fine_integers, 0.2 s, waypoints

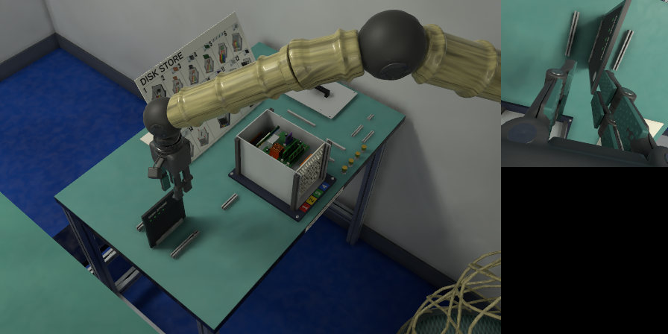R 957 -120 191, 0 0 -100, 83 -55 0, 32. Base. Camera 699 627 1187, 6 -63 -77, -99 -10 0
95717,-12007,19052,-27676,-14833,38,3201,0,0,0

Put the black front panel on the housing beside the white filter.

99703,-10152,18439,-27769,-14878,48,3201,0,1,8
